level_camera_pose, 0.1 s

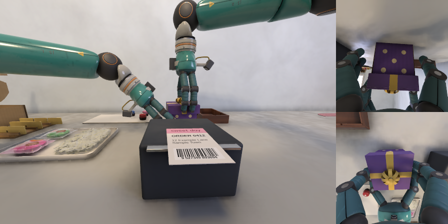R 50 50 350, 0 100 0, 10 0 -100, 85, tips 0 -55 146, 12 48 147, -12 48 147. L 10 102 345, 73 68 7, -10 1 99, 121, tips 0 70 146, 12 -69 146, -12 -68 147. Base. Camera 137, 0 21 98, 100 0 0
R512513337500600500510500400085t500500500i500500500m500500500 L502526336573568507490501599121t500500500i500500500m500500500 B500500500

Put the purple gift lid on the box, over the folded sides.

R512513337500600500510500400071t500506500i500495500m500494500 L502525336573568507490501599121i500501500
